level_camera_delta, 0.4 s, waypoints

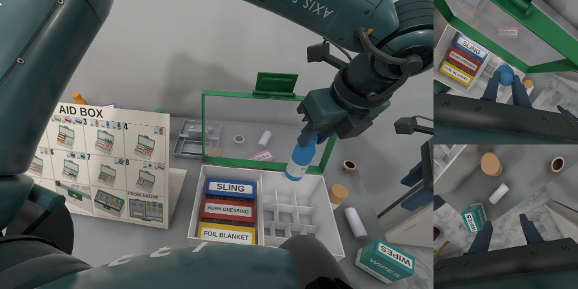R 396 382 221, 0 100 0, 51 0 86, 53. L 182 287 282, -7 96 26, 97 0 24, 25. Base. Head 21 47. Camera 554, 0 73 68, 100 0 0

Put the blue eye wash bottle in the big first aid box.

R500500500 L505586497499501500495 B500500500
